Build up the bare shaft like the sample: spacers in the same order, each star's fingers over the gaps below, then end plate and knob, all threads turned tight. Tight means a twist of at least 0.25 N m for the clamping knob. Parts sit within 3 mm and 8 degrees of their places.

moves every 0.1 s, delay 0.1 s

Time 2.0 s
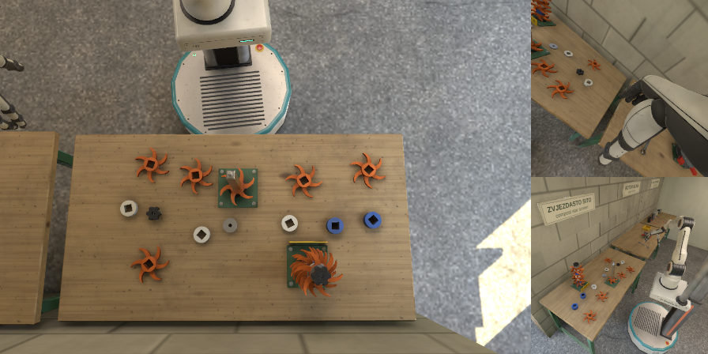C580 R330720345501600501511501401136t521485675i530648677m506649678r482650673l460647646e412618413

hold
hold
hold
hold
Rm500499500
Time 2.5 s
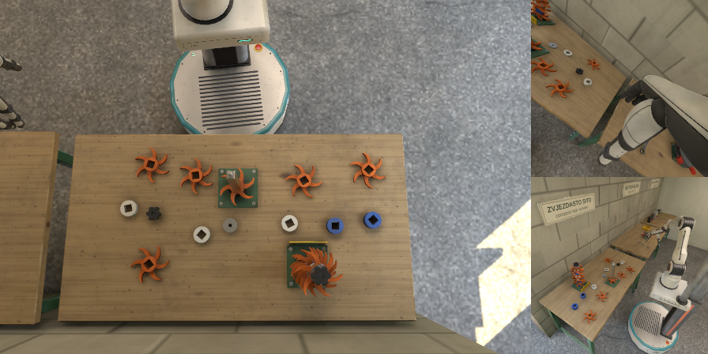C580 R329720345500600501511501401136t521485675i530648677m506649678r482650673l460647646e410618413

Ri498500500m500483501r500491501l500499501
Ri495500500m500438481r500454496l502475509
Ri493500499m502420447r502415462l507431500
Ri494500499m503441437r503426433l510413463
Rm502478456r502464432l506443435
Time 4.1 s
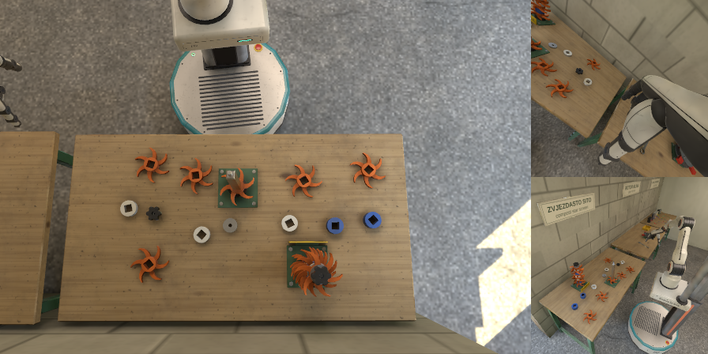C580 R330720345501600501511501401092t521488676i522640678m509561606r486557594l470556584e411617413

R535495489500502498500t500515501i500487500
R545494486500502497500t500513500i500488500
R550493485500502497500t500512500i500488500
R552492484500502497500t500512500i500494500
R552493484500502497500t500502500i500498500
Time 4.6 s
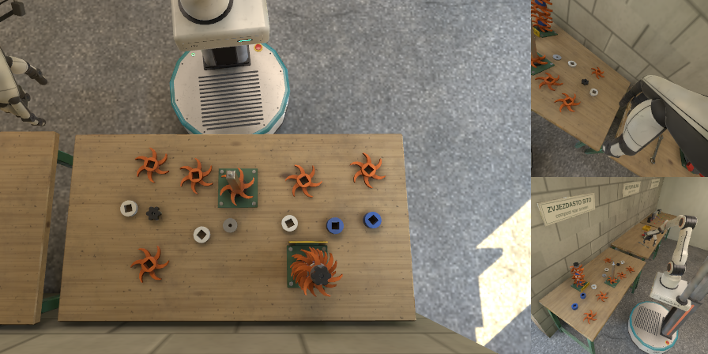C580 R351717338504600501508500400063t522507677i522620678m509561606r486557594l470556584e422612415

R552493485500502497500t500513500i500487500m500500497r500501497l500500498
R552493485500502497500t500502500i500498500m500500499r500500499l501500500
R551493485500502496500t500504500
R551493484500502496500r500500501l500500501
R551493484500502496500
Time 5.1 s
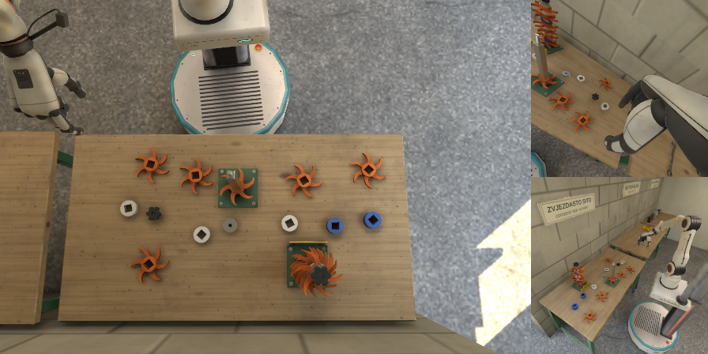C580 R379714330509600501503501400053t522515677i522617678m509561605r486557593l470556584e439606420

R552493484499502497500
R551494485499503497500
R551494485500503496500
R552494484500502496500
R552494484499502496500
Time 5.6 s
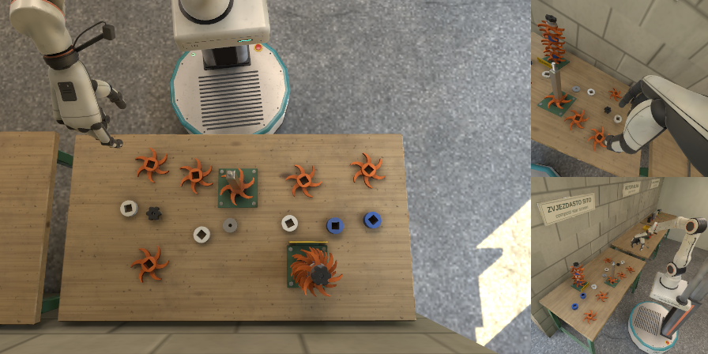C580 R411710320515599501498501400052t522516677i522617678m509561605r486557593l469556584e452605429

R550495485499502497500
R551495485499502497500
R551496485499502496500
R550496485499502496500
R550496484499502496500
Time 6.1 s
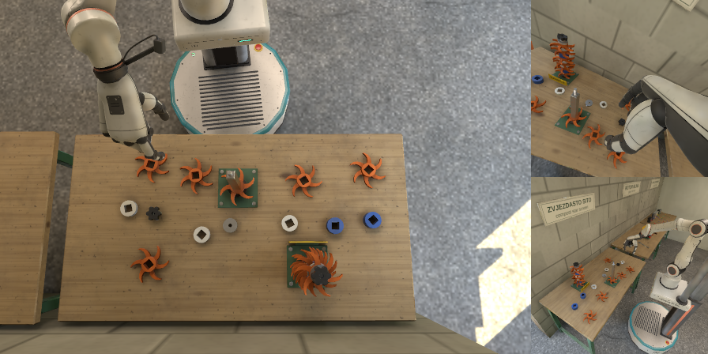C580 R439708311520598500494501400052t522516677i522617678m509561605r486557593l469556584e454605435

R550496484499503496500
R550496484499503497500
R551496484499502497500
R550497485499502496500
R551497484499502496500
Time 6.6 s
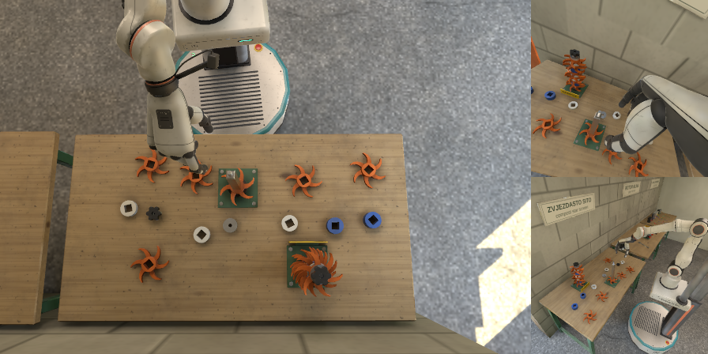C580 R467706302525597498489501401052t522516677i522617678m509561605r486557593l469556584e453605433

R551498484499502496500
R551498484499503496500
R551499484499503496500
R550499484499502497500
R550500484499502497500
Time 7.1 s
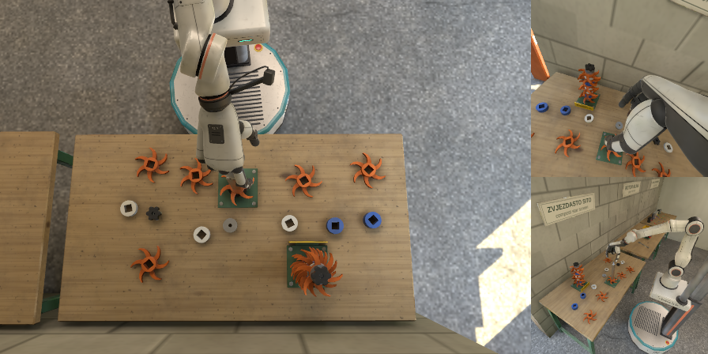C580 R496706293530595496485501401052t522516677i522617678m509561605r486557593l469556584e455605423

R550500484499503496500
R551500484499503496500
R551501484498502497500
R551501484498502497500
R550502484499503496500
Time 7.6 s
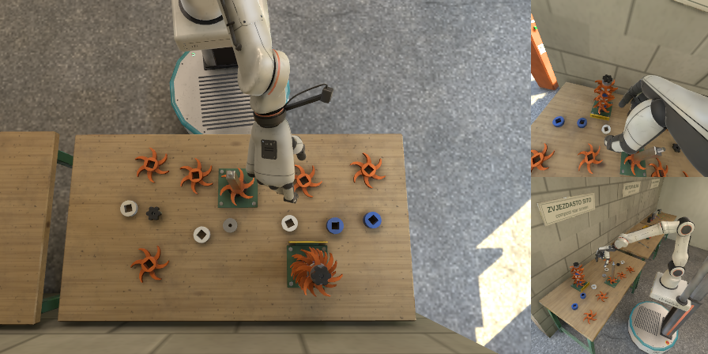C580 R521706286534594494481500402052t522516677i522617678m509561605r486557593l469556584e461607412

R549502484499503496500
R549502484499502497500
R549502484498502497500
R550503484498503497500
R550503484498503496500
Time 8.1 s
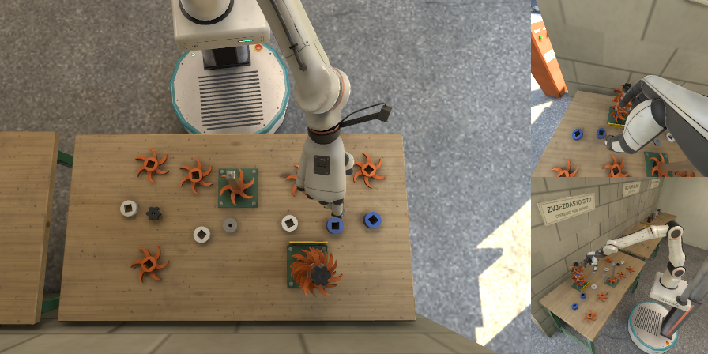C580 R553708276539592491476501403052t522516677i522617678m509561605r486557593l469556584e476615396

R549502484498503496500
R549502484499503497500
R549503484499502497500
R547503484498502497500
R538502487498502497500
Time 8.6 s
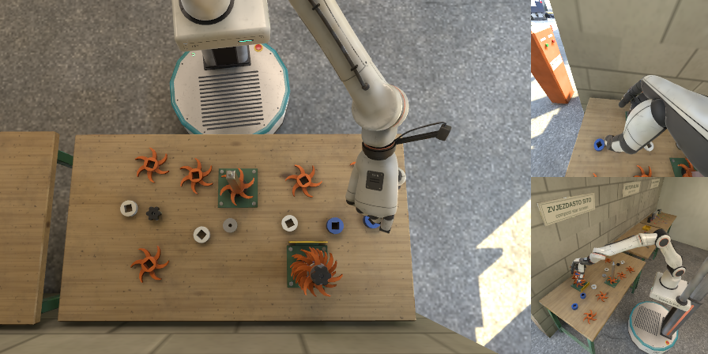C580 R581710267543590488472501404052t522516677i522617678m509561605r486557593l469556584e492628385

R529501490498502497500
R514500494
R503499498
hold
R498498500
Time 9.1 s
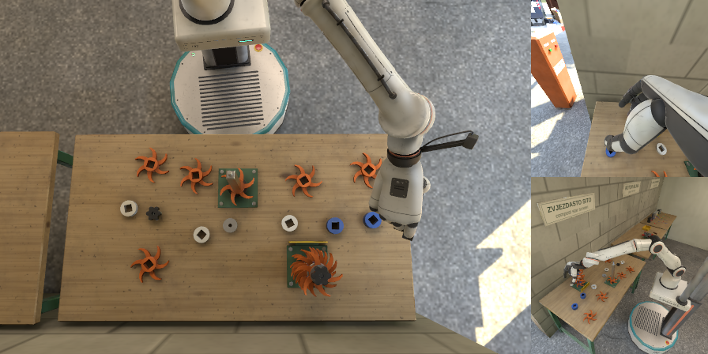C580 R589711265545588486470500405052t522516677i522617678m509561605r486557593l469556584e498634382

hold
hold
R498500501
R498504501e500506499
R498508501e501512499
R499513501e501516499
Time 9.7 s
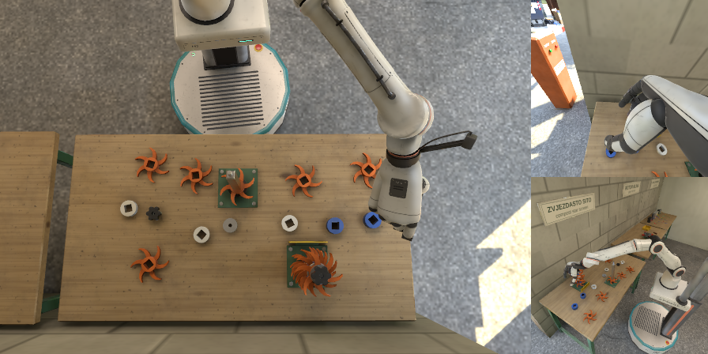C580 R589712264545588486470500405052t522516677i522617678m509561605r486557593l469556584e497635382

R499516501e501519499
R499520501e501522499
R499524501e501523499
R499525501e501522499
R498522501e501522499
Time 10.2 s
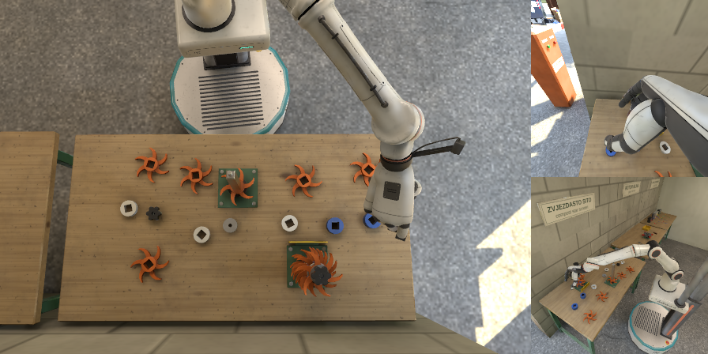C580 R589724264545588486470500405052t522516677i522617678m509561605r486557593l469556584e498647382

R498519501e500522500
R499519501e501522500
R499519501e501521499
R499519501e501521499
R499518501e500521500
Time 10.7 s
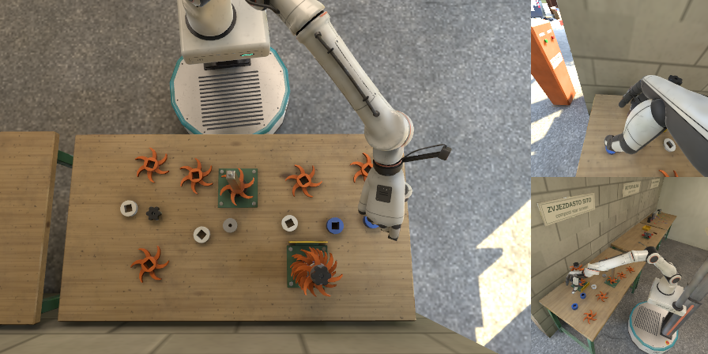C580 R589735264545588486470500405052t522516677i522617678m509561605r486557593l469556584e498657382

R499519501e501522500
R499519501e500521500
R499518501e500521500
R499519501e500521500
R499519501e500521500
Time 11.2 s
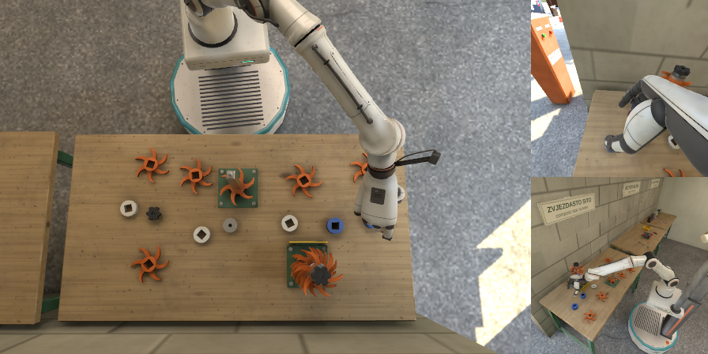C580 R589746264545588486470500405052t522516677i522617678m509561605r486557593l469556584e498668382

R499518501e500521500
R498518501e500522500
R498521501e501523499
R499522501e501523499
R499521501e501522499
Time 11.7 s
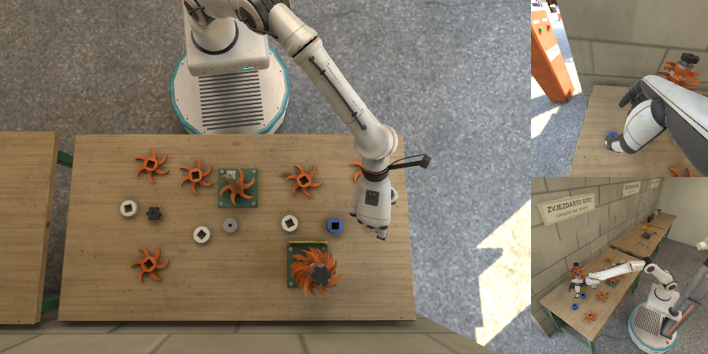C580 R589757264545588486470500405052t522516677i522617678m509561605r486557593l469556584e498679382

R499519501e501521499
R499518501e501521499
R499518501e501521499
R499518501e501521499
R499518501e501521499
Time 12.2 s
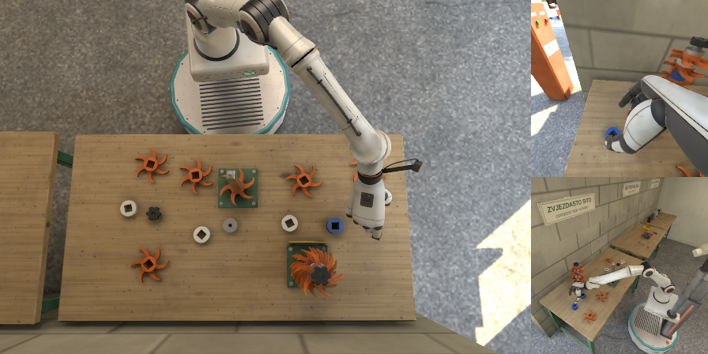C580 R589770264545588486470500405052t522516677i522617678m509561605r486557593l469556584e498693382

R499518501e500521499
R499518501e500521499
R499515501e500521500
R499512501e500519500
R499507501e500512500
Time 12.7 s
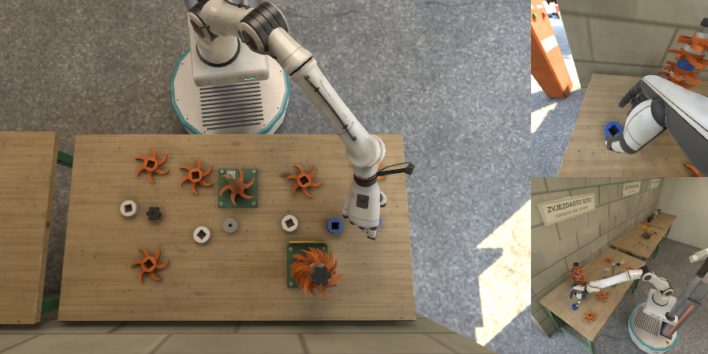C580 R589780264545588486470500405052t522516677i522617678m509561605r486557593l469556584e497704382

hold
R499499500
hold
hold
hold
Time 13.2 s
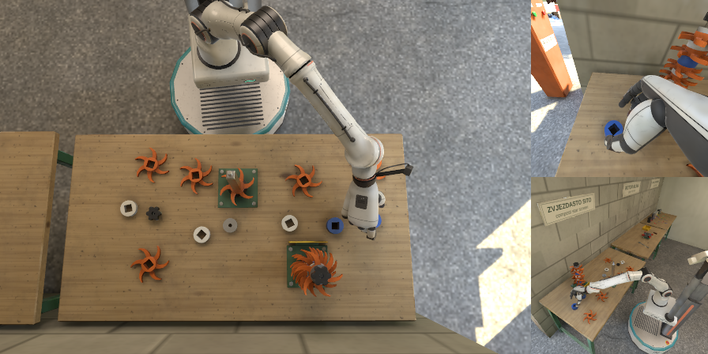C580 R589781264545588486470500405052t522516677i522617678m509561605r486557593l469556584e497705382

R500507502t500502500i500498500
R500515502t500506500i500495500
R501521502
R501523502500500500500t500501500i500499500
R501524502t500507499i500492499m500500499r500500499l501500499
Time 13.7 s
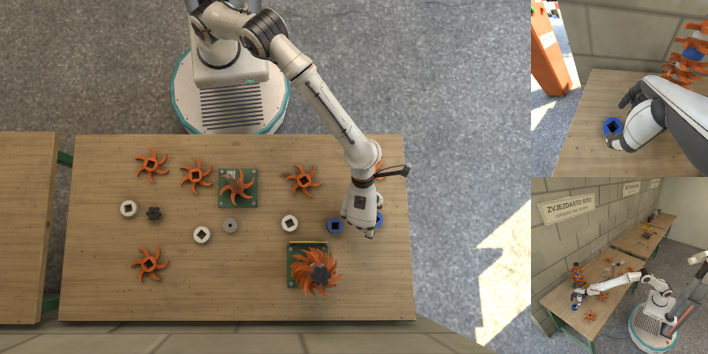C580 R590790265545588486470500405045t522521677i522613678m509561605r486557593l469556584e499707381

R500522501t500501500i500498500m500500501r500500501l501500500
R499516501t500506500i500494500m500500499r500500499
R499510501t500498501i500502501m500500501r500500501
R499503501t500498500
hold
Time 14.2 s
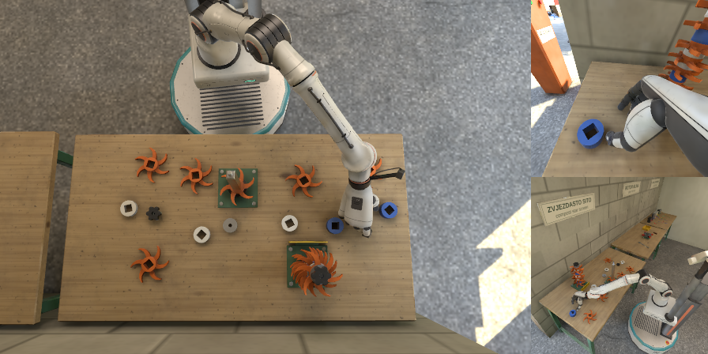C580 R590798265545588486470500405040t522524677i522609678m509561605r486557594l470556584e500709379

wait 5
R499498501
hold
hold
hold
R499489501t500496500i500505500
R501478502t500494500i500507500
